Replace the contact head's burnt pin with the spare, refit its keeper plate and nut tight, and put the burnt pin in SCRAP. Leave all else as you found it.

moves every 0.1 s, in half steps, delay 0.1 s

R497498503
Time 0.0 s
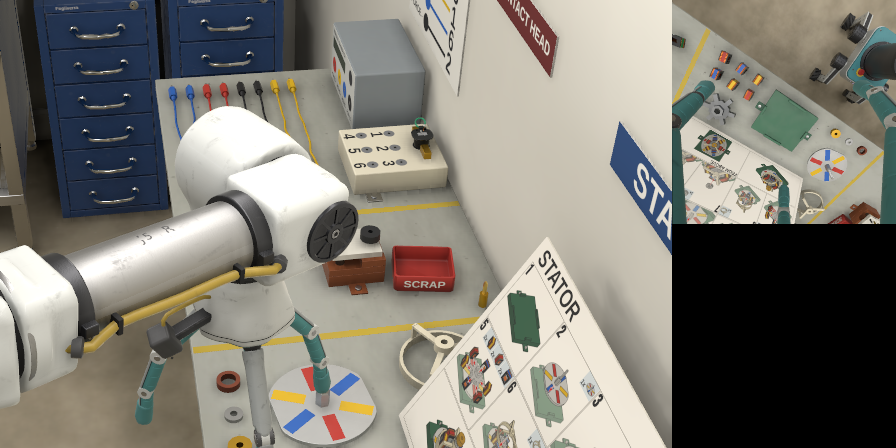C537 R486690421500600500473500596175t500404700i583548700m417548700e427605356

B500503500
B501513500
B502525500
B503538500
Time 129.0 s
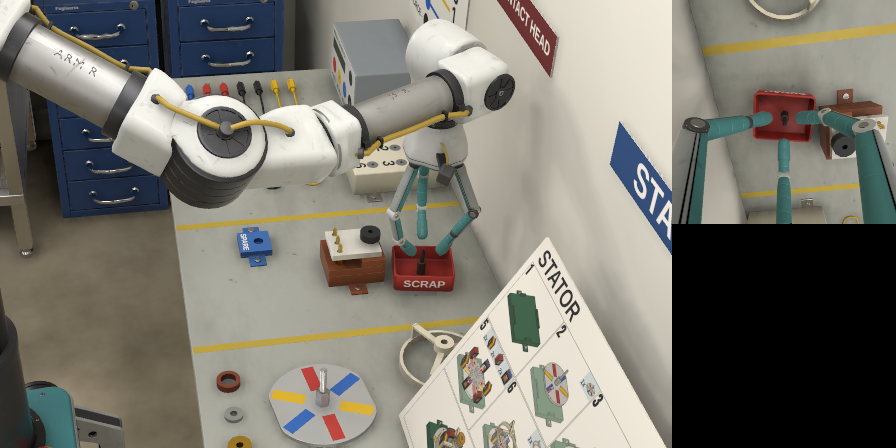C537 R538738556500600500409500542032t500477699i519511700m481511700e471662496

R458374493t500484500i515509500m485509500e505472464
R441380489t500487500i512507500m488507500
R433396487e498474452
R439420488e499468454
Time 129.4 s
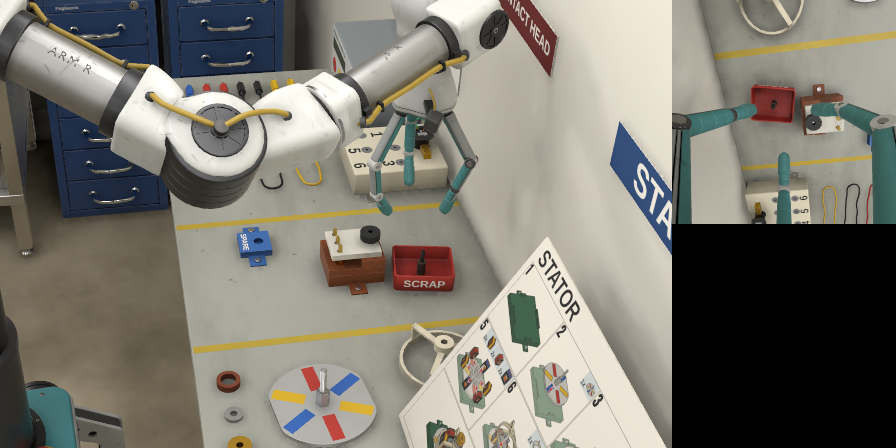C537 R531716555501600500409500542076t500455699i539522700m462522700e472657490

R453446490e501472465
R470470496
hold
hold
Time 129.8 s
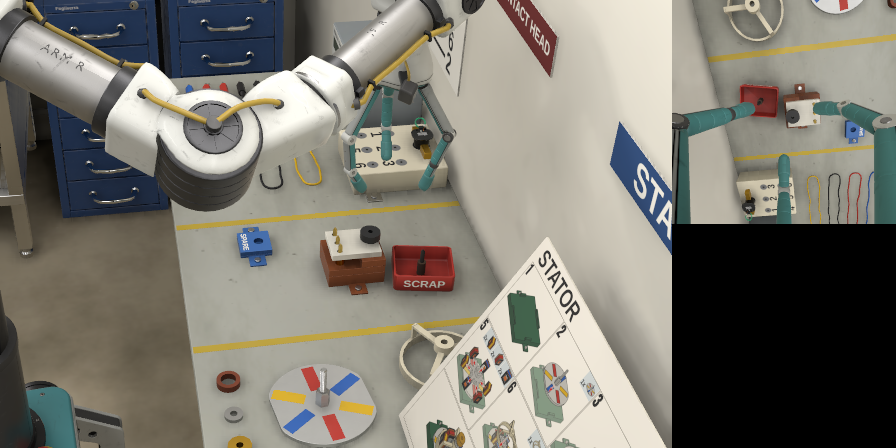C537 R524707553500600500409500542079t500454699i540523700m460523700e472653483

hold
hold
hold
hold
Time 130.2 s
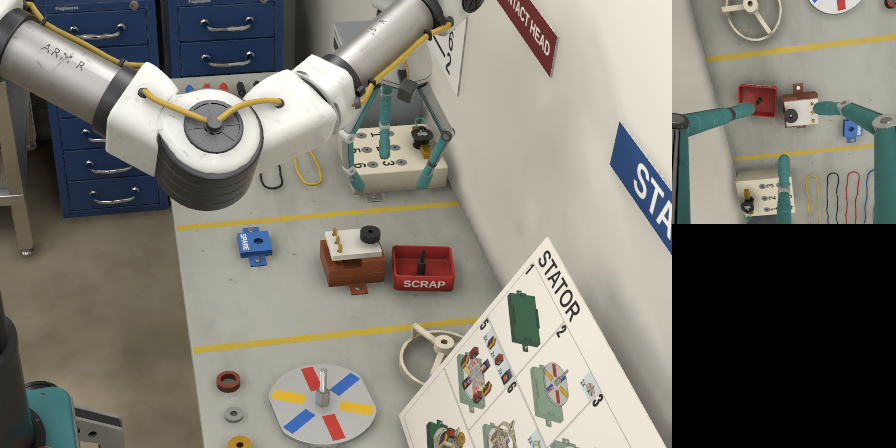C537 R523707553500600500409500542079t500454699i540523700m460523700e472653483

hold
hold
hold
hold
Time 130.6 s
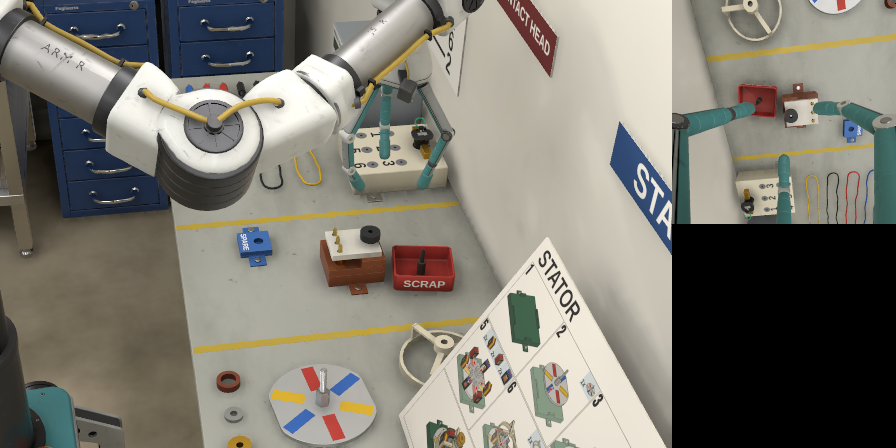C537 R523707553500600500409500542079t500454699i540523700m460523700e472653483

done
